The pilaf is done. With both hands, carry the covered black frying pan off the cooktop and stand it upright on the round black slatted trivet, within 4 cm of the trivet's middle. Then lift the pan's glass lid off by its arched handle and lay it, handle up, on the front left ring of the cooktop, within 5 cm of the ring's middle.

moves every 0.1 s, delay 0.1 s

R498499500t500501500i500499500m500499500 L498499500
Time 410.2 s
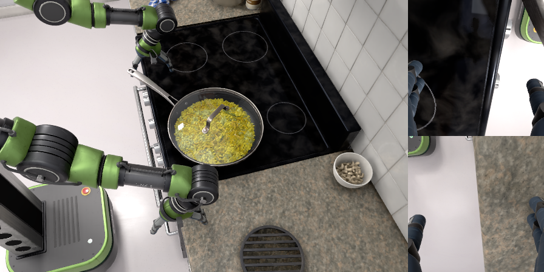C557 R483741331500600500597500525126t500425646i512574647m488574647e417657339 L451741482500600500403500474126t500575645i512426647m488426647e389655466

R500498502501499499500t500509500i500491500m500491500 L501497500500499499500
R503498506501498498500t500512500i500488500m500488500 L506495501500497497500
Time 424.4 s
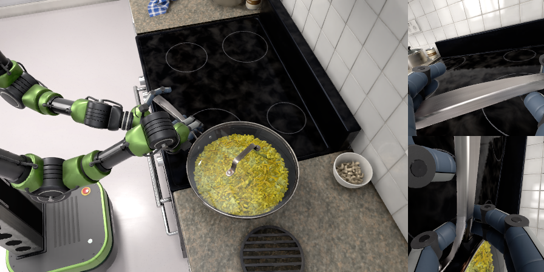C557 R497720399553549570534413535000t500490646i512495642m488495642e395712351 L478716418582507557552533421088t500555645i512455647m488444645e346720439

R522489446498504500500 L526494456494504489500t500493501i500498500
R522489447499504501500 L526493456495504488500t500494501i500497500m500508502
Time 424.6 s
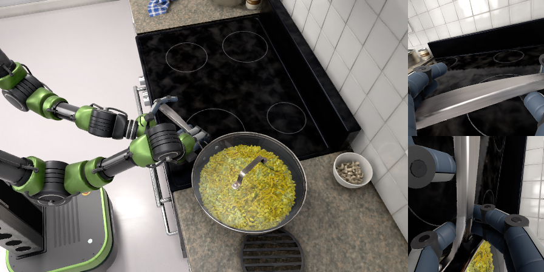C557 R502720390555549568535413534000t500490646i512495642m488495642e398711348 L483716409583508555550533420088t500555645i512456647m488443645e352718434

R521489447499504501500 L526493456495504488500i500497500
R521489448499504500500 L526492457495504488500t500494500m500508501
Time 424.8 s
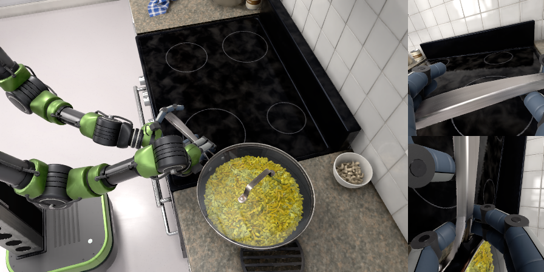C557 R506720381556549567536413534000t500490646i512495642m488495642e400710345 L488716400584509553548532418090t500555645i512454647m488443646e357715430

R519488451498504500500 L524491460496504489500t500498500i500494500m500505501
R516489455498504500500 L522491464496504489500m500504501
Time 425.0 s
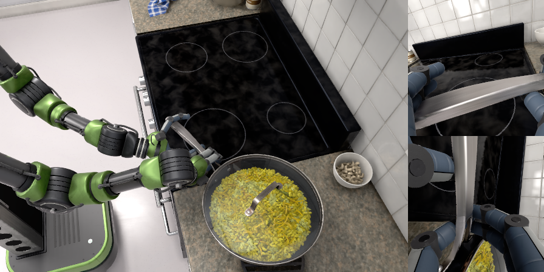C557 R511720372558548566537413532000t500490646i512495642m488495642e403708342 L493716392585509551547531417091t500556645i512453647m488443646e363711425

R513489462 L518491469496504489500
R511489468498502500500 L515491474t500497501i500498500
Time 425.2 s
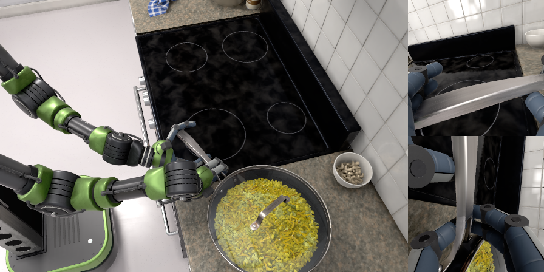C557 R515720363559549564537413532000t500490646i512495642m488495642e406707339 L497716384586509550545531416094t500557644i512449647m488443646e368707420

R508489474498502501500 L512491480496503491500
R505491479 L509492485497503491500
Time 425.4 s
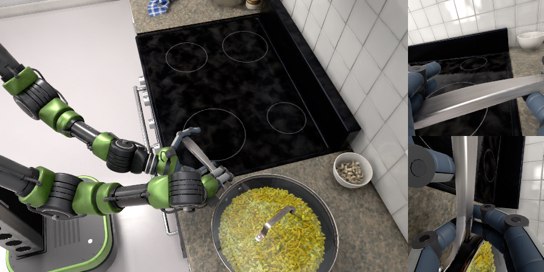C557 R518720357560548563537413531000t500490646i512495642m488495642e408705337 L501716379587508549545530416095t500558644i512448647m488444646e372703416

R501495486499501501500 L505497491
R498501491 L501502496497502492500
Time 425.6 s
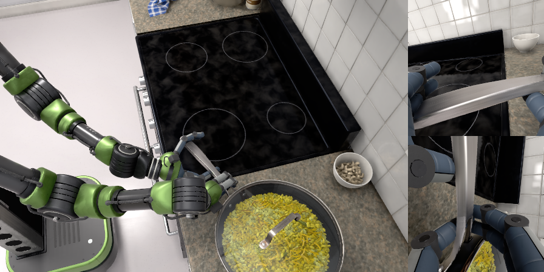C557 R520720353561549562538413531000t500490646i512495642m488495642e410703335 L503716375588507548544529415095t500558644i512447647m488444646e375700414

R496506496 L498507501
R495510499 L496509504
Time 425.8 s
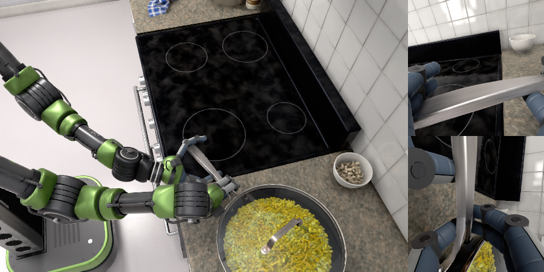C557 R521721351561549562538413531000t500490646i512495642m488495642e410703334 L504718373588507547543529415095t500558644i512447647m488444646e376698412

R494510500 L495509506
R494508501 L494507507
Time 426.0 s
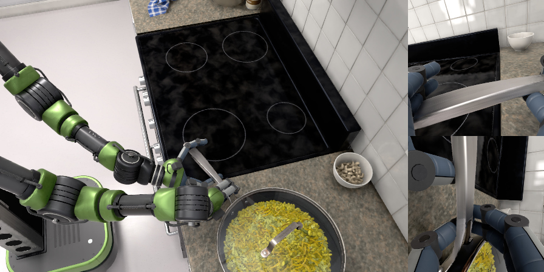C557 R521724351561549562538413531000t500490646i512495642m488495642e410703334 L505721372588507546543529414095t500558644i512447647m488444646e377697411

R494506501 L493503507498501493500
R494505501 L493500508500500494500
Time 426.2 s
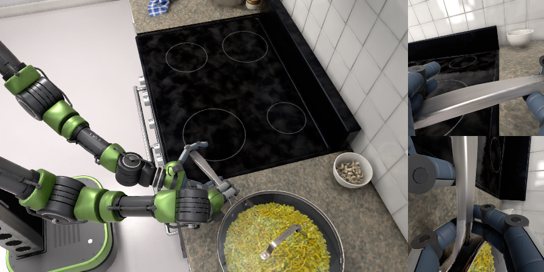C557 R521727351561549562538413531000t500490646i512495642m488495642e409704334 L505724372588507546543529414095t500558644i512447647m488444646e378696411

R494505501 L492496508502500496500
R494505501 L492494509503500496500
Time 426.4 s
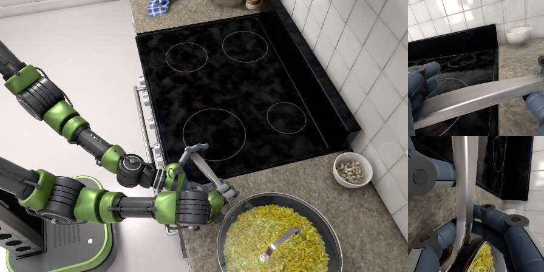C557 R521730351561549562538413531000t500490646i512495642m488495642e409704334 L506726371589506546542531415095t500558645i512447647m488444646e379695410

R494505501 L492492509503500496500t500495501
R494507501 L492493509502500496500m500504501
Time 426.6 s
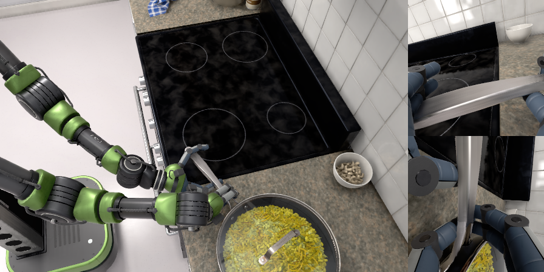C557 R521731351562548562538413531000t500491645i512495642m488495642e408705334 L505727371589507546541535416095t500558645i512447647m488444646e379695410

Rt500526485 L493495509501500495500t500494501
Rt500524486 Li500501500
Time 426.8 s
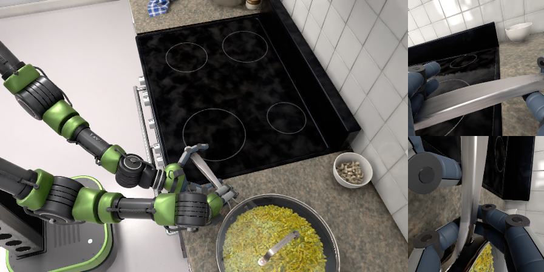C557 R521732350562548562537412531000t500494644i512496642m488496642e408705334 L505726371589506546540538417094t500558645i512447647m488446646e379694410

R496505502 Lt500497501
Li500500499
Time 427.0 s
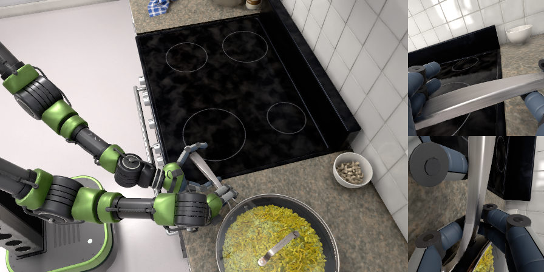C557 R521732350562549562538413531000t500497644i512498643m488498643e408704334 L504725372589504546541539418092t500556645i512447647m488447647e379695410

Li500499500
R499506503 Lt500497500m500499500
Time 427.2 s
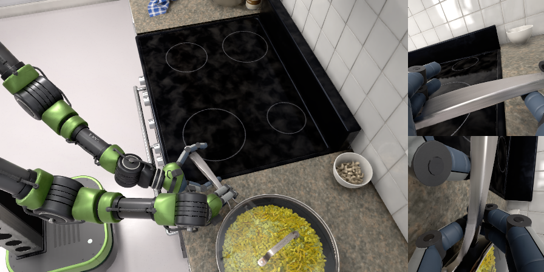C557 R520733351561549562538413531000t500497644i512498643m488498643e408705334 L504725372589503546541539417092t500557645i512448647m488447647e379695410

hold
Lt500496500m500501500
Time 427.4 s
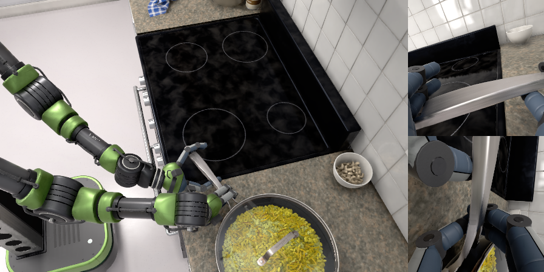C557 R520734351561550562538413532000t500497644i512498643m488498643e408705335 L504725372589503546541538417093t500557645i512447647m488447647e379695410

Li500501500
R498499501t500517489i500493496m500493496 Lt500498501i500499500m500499500
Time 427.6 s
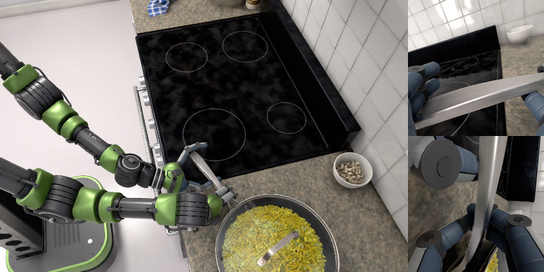C557 R521735351561550562539413532000t500497644i512498642m488498643e408705335 L504725372589503546541538417093t500557645i512447647m488447647e379695410

Rt500499497i500508501m500509501 L496498506t500506502i500491501m500491501
Rt500479501i500521503m500520503 Lt500515502i500485501m500484501
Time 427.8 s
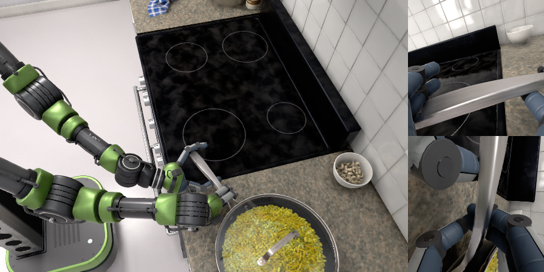C557 R521735351561550562539413532000t500497644i512498643m488498643e408705335 L504725372589503546541538417093t500557645i512447647m488447647e379695410

Rt500472502i500527504m500527504 Lt500517500i500482500m500482500
Ri500526504m500526504 Lt500513498i500488499m500486498
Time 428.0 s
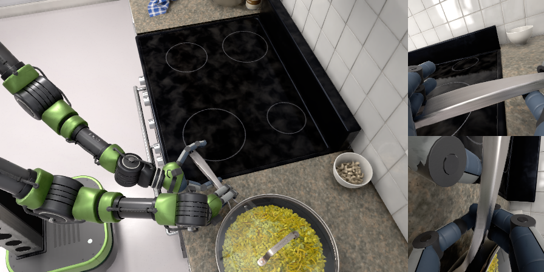C557 R520735351561550562539413532000t500493643i512504643m488504643e408705335 L504725372589503546541538417108t500563647i512438648m488438648e379696411

Rt500486501i500517502m500518502 Lt500509498m500491498
Lt500506498m500494498
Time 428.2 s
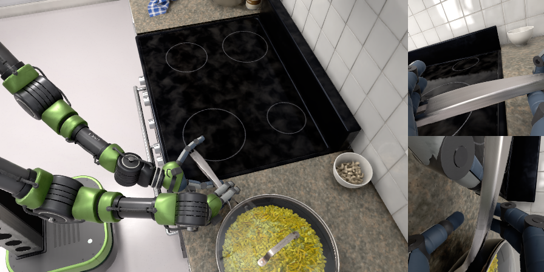C557 R520735351561550562539413532032t500473645i512522646m488522646e408705335 L504725373589503546542537417126t500573646i512428647m488427647e379696411

Rt500498500i500504500m500504500
Lm500499500
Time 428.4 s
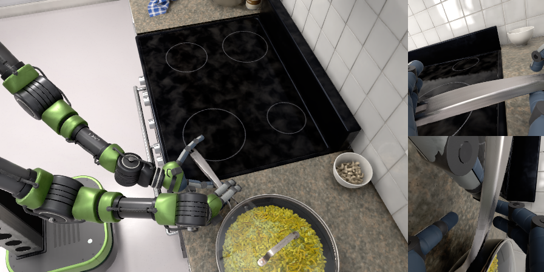C557 R520735351561550562539413532045t500468645i512530647m488530647e408705335 L504725373589503546542537417126t500578645i512427647m488423646e379696411

Lt500499500m500501501
L496501504500500499500m500502501
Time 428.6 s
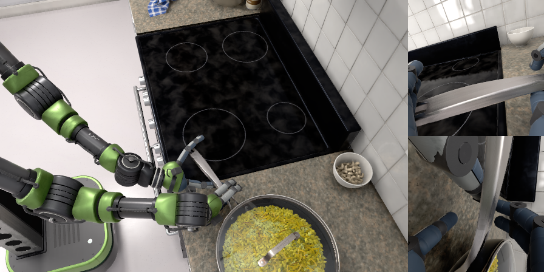C557 R520735351561550562539413532046t500468645i512531647m488531647e408705335 L504725373589503546542537417126t500579644i512427647m488422645e379696411

R498497500 L495501503501500500500t500498500m500503501
R496495497 L493500502504500501500m500504501
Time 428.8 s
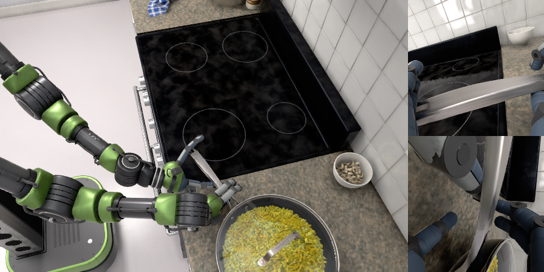C557 R520735351561550562539413532046t500468645i512531647m488531647e408705335 L504724373589503546542537417126t500578644i512427647m488422646e379696411

R493491494 L488500500507501502500t500498501m500503501
R486486489 L477499493509501503500t500498501m500502500
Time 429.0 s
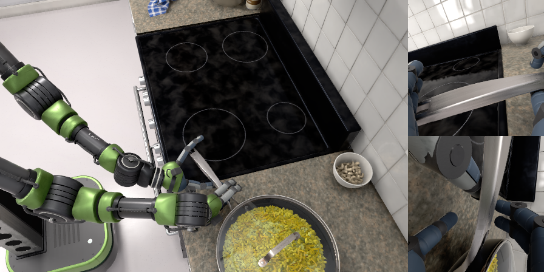C557 R520735351561550562539413532046t500468645i512531647m488531647e408705335 L504725373589504546541539418126t500577645i512427647m488424646e378696411

R478479481 L462497484509501503500
R474477478497499500500 L455496480507501502500
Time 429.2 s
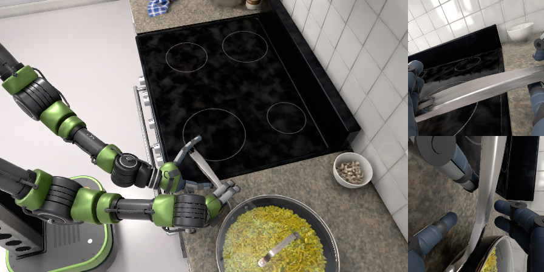C557 R519733349561550562539413532046t500468645i512531647m488531647e407705334 L501725372589503546540544420126t500576645i512427647m488426647e376698411

R475478480493496499500 L457498485504503500500
R479481486488493499500 L466500495502504497500
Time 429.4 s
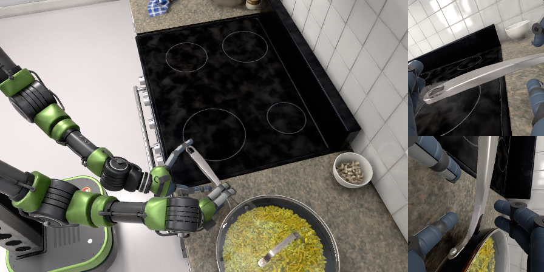C557 R514729345561550561539414532046t500468645i512531647m488531647e404707333 L493724368589502545539548422126t500575645i512427647m488427647e370702411

R484483491483491499500 L474503506501505496500
R489484494481490499500 L478505515501505496500
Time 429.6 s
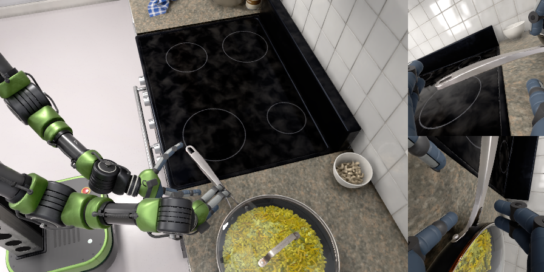C557 R510726342559553560537415539046t500468645i512531647m488531647e403708332 L487724366590501543537549421126t500575645i512427647m488426646e365706413

R493484496480490499500 L477507519501505496500
R495484496480490499500 L476508521501504497500
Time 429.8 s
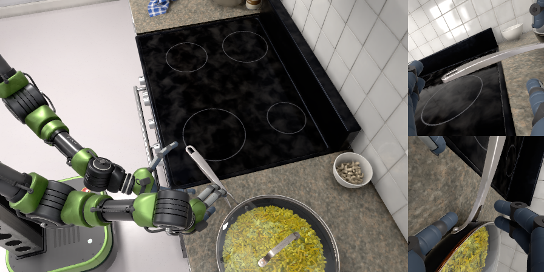C557 R508723340556560557533420550046t500468645i512531647m488531647e404707333 L483725368591499540536549420126t500575645i512427647m488426646e361709417

R498484496479490499500 L474508522500503497500
R501486496479491499500 L474508522500502498500
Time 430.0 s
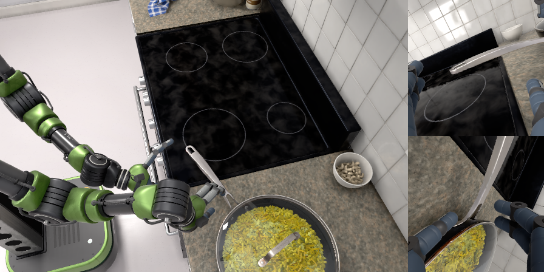C557 R507721340553566553529427562046t500468645i512531647m488531647e405707334 L479727371593497538534549420126t500575645i512427647m488426646e356713421

R505488496479491500500 L473509521500501499500
R507489496479492500500 L473508521
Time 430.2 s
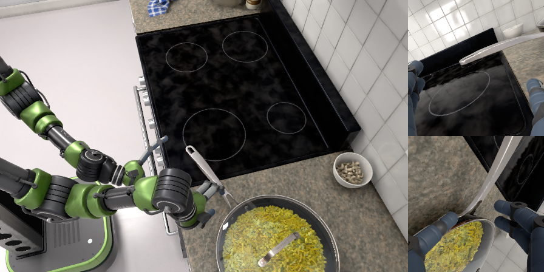C557 R508719338550572547525435572046t500468645i512531647m488531647e407705335 L475728375593496536534548419126t500575645i512427647m488426646e352716426

R509490496479492500500 L473508520
R510491496478492501500 L472508519500499501500
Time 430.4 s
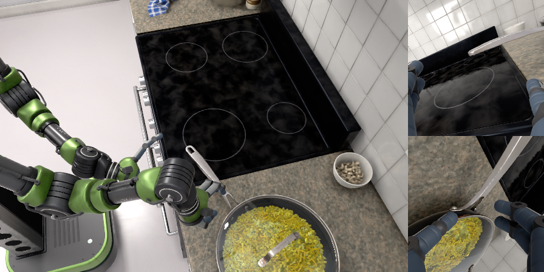C557 R509717337548578540521445581046t500468645i512531647m488531647e410704337 L470730378593496536533548419126t500575645i512427647m488426646e347718430

R511492496478492501500 L472508519
R512492495478492501500 L472507518501499502500
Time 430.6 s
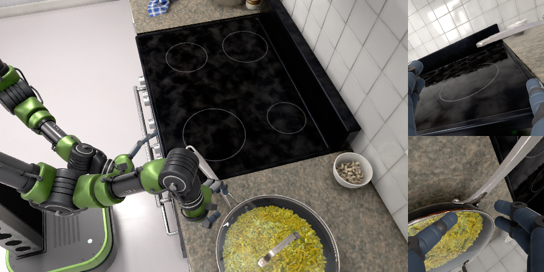C557 R511716336546583532517456588046t500468645i512531647m488531647e412702339 L466731382593496536533548419126t500575645i512427647m488426646e343720433

R512493495479492501500 L472507519
R513493495479492501500 L472507518501499502500
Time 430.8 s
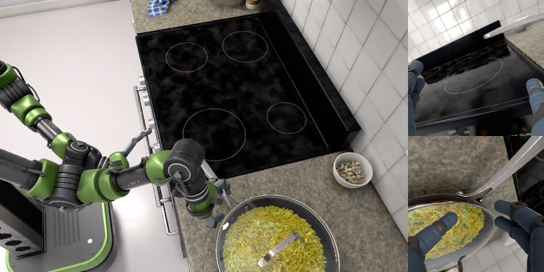C557 R513715335544587523513468594046t500468645i512531647m488531647e414701341 L461733385593497536533549419126t500575645i512427647m488426646e339721437

R513494495479492501500 L472508518
R513494495478492500500 L472507519500499502500
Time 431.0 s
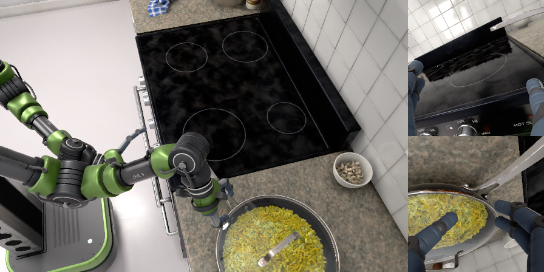C557 R515714334542589515508480598046t500468645i512531647m488531647e416699343 L456734388593498537533550420126t500575645i512427647m488426646e335722440

R513495494478493500500 L473508519
R513495495479493501500 L473508519500499502500
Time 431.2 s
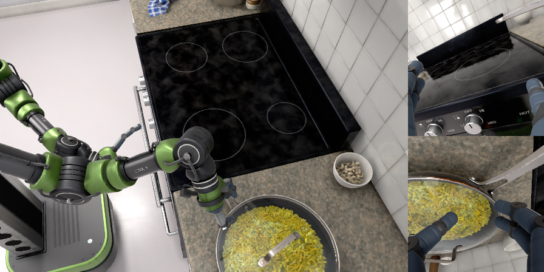C557 R518713333541591505503493600046t500468645i512531647m488531647e417698345 L451736391593499537532550420126t500575645i512427647m488426646e331722444

R514495494479493501500 L474509519501498502500
R513495495479492501500 L475509519501498502500
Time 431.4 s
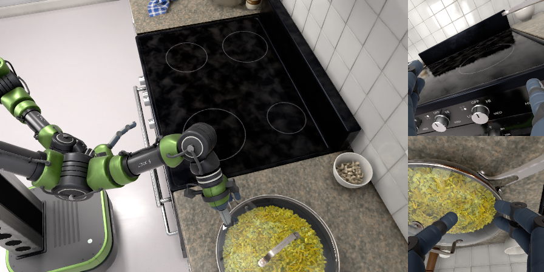C557 R520712331541591495499506600046t500468645i512531647m488531647e418697347 L447737394593500537532551420126t500575645i512427647m488426646e327723447

R513495495478492501500 L476510519501498502500
R513494494478492501500 L477511520501499502500
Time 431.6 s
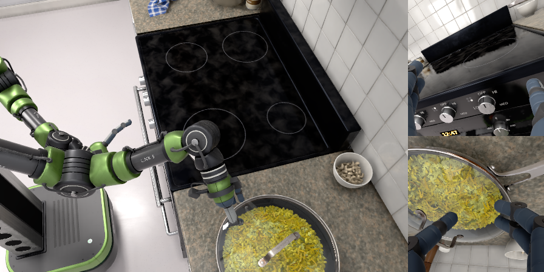C557 R523712330540590485494518598046t500468645i512531647m488531647e419696348 L443739397592501539532552421126t500575645i512427647m488426646e324723450

R513495494479492501500 L478512520501499502500
R513495494479492501500 L479514521502498502500
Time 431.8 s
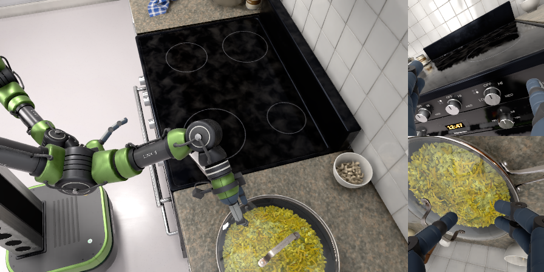C557 R526711329540588475489531594046t500468645i512531647m488531647e420695350 L439741401592502539532553421126t500575645i512427647m488426646e321722454

R513495495479492501500 L481515521502498503500
R513495495479492501500 L483516521502498503500
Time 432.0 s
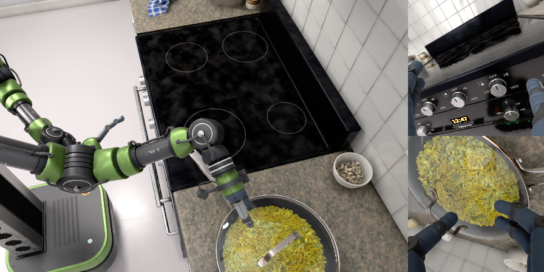C557 R528710327541585467484543589046t500468645i512531647m488531647e420695351 L435744404592503540532554422126t500575645i512427647m488426646e318722457

R512495494479492501500 L485517522502498503500
R512495493479492501500 L486518522502497502500
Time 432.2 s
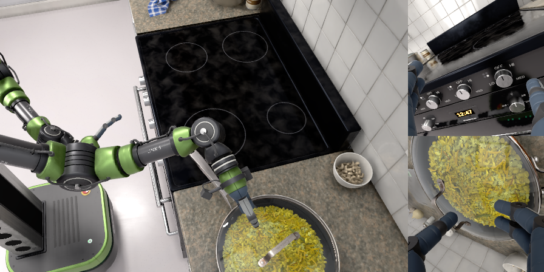C557 R531709326542580458480553582046t500468645i512531647m488531647e420694352 L432746408591505541532555423126t500575645i512427647m488426646e315722459

R512496493479492502500 L487519523502497502500
R512496494479492502500 L488520522503497503500
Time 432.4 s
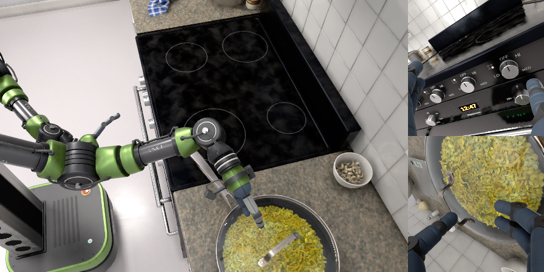C557 R533708325544575450476563574046t500468645i512531647m488531647e420694353 L430750412590506542532557424126t500575645i512427647m488426646e313721461

R511496495481492502500 L490519520
R509496495483493501500 L491516517502498502500
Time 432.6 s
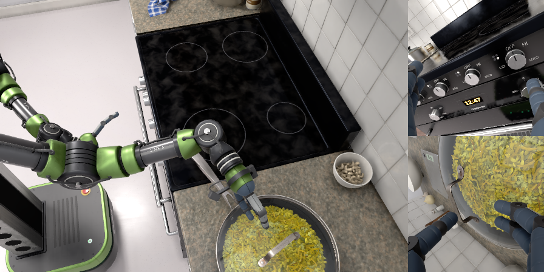C557 R535708323545569443471572564046t500468645i512531647m488531647e420694353 L428753416590506544532558426126t500575645i512427647m488426646e311721463

R507496495486494501500 L492513515502498502500
R505497496490496500500 L494509511
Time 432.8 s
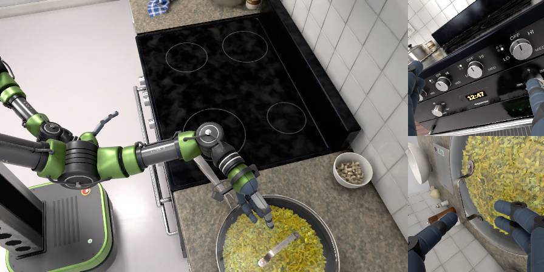C557 R537707322547563438468578554046t500468645i512531647m488531647e420694353 L426756419589507545532560427126t500575645i512427647m488426646e309720464

L496505506
hold
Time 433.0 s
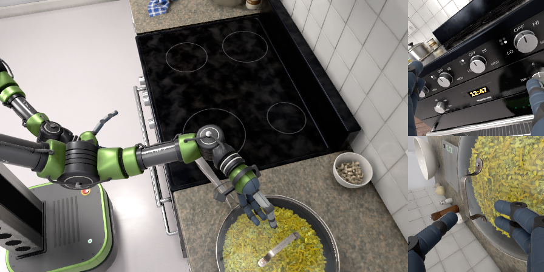C557 R539707321549559435466581548046t500468645i512531647m488531647e420694353 L425758421588507546532561428126t500575645i512427647m488426646e308720464

hold
hold
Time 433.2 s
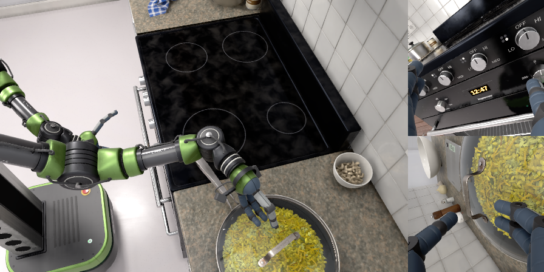C557 R539707321549557434466582546046t500468645i512531647m488531647e420694353 L425759422588508546532561428126t500575645i512427647m488426646e308720465

hold
hold
R498499501 L498499500
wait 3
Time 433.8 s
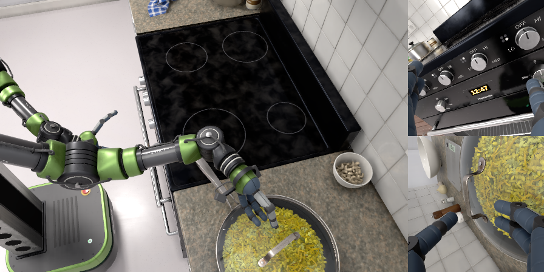C557 R539707321549557435466582546046t500468645i512531647m488531647e420694353 L425759422588508546532561428126t500575645i512427647m488426646e308720465

R502503495t500504500i500496500m500496500
R507507489t500505500i500495500m500495500
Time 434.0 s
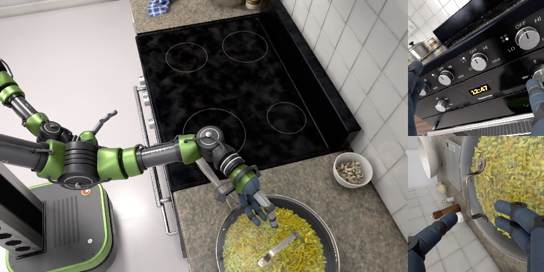C557 R539707321549557435466582546046t500468645i512531647m488531647e420694353 L425759422588508546532561428126t500575645i512427647m488426646e308720465

R512509482t500505500i500495500m500495500
R515509477500500501500t500507499i500495499m500495499
